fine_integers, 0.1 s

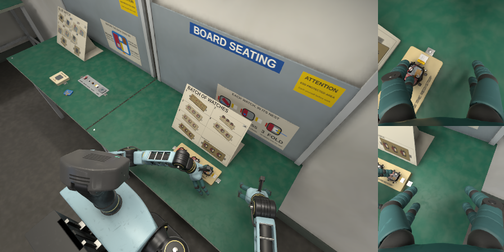R 483 -327 985, 51 25 -82, 43 -90 -1, 87, tips 19 -52 131, 19 52 131, -19 52 131, -19 -52 131. L 432 -118 875, 27 -50 -82, -88 -47 -1, 112, tips 19 66 131, 19 -66 131, -19 -64 132, -19 66 131. Base. Camera 62 -309 1891, 46 38 -81, 64 -77 0
48312,-32652,98462,-28055,-6237,-8780,8740,1858,-5187,13129,1857,5173,13118,-1857,5205,13096,-1857,-5173,13090,43223,-11838,87457,23472,-14106,7423,11170,1857,6606,13124,1857,-6616,13079,-1857,-6428,13205,-1857,6573,13104,0,0,0

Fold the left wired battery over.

48257,-32652,98474,-28058,-6244,-8784,8733,1858,-5161,13121,1857,5204,13113,-1857,5171,13101,-1857,-5105,13113,43154,-11858,87692,23450,-14088,7410,11170,1857,6547,13130,1857,-6641,13070,-1857,-6576,13095,-1857,6594,13096,-10,-18,-4
